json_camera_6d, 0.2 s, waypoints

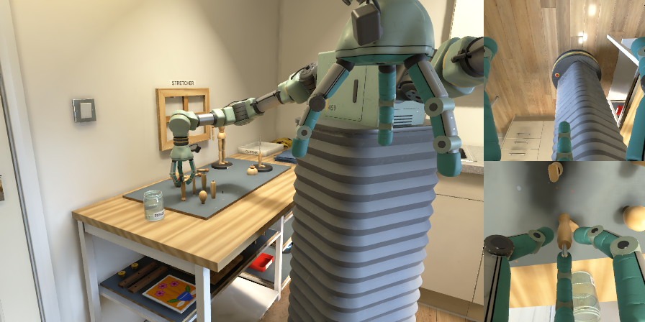R -239 80 1261, 0 97 24, 38 22 -90, 26, tips 0 -22 146, 18 10 147, -18 11 147. L 148 -16 351, 0 97 24, -100 -1 4, 142, tips 0 82 147, 71 -41 147, -71 -41 147. Base. Camera 475, 0 -97 -24
{"right": {"position": [-0.239, 0.080, 1.261], "rotation": [0.927, -0.090, 0.365, 0.376, 0.222, -0.900], "gripper": 0.026, "thumb": [0.000, -0.022, 0.146], "index": [0.018, 0.010, 0.147], "middle": [-0.018, 0.011, 0.147]}, "left": {"position": [0.148, -0.016, 0.351], "rotation": [-0.045, 0.239, -0.970, -0.999, -0.009, 0.044], "gripper": 0.142, "thumb": [0.000, 0.082, 0.147], "index": [0.071, -0.041, 0.147], "middle": [-0.071, -0.041, 0.147]}, "base": [0.000, 0.000, 0.000]}

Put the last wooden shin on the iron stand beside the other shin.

{"right": {"position": [-0.239, 0.086, 1.263], "rotation": [0.927, -0.089, 0.365, 0.375, 0.224, -0.899], "gripper": 0.017, "thumb": [0.000, -0.018, 0.146], "index": [0.013, 0.007, 0.146], "middle": [-0.013, 0.008, 0.146]}, "left": {"position": [0.148, -0.016, 0.350], "rotation": [-0.045, 0.239, -0.970, -0.999, -0.009, 0.044], "gripper": 0.142, "thumb": [0.000, 0.082, 0.147], "index": [0.071, -0.041, 0.147], "middle": [-0.071, -0.041, 0.147]}, "base": [0.000, 0.000, 0.000]}
